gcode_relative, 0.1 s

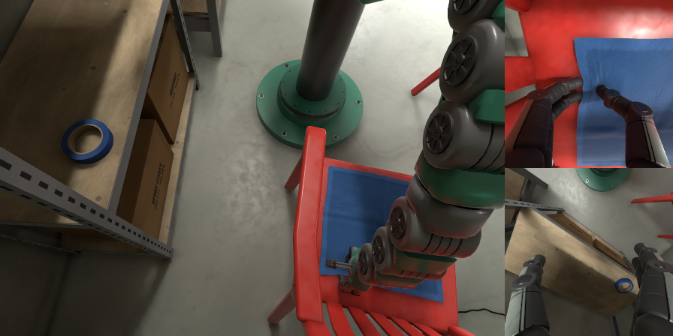R 533 0 910, 0 0 -100, -30 95 0, 126, tips 0 -75 146, 12 74 147, -12 74 147. L 311 792 442, -2 -2 -100, -51 -86 3, 20, tips 0 19 145, 12 -17 146, -12 -18 146. Camera 567 764 1226, -13 -38 -91, -95 31 1

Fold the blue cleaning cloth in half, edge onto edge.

T2 G91 G1 X-0.8 Y-1.5 Z0.1 A0.0 B0.0 C0.0 S13.0
T2 M100 (thumb) 0.0 -1.5 -0.3
T2 M100 (index) 0.0 1.2 0.0
T2 M100 (middle) 0.0 1.0 0.0
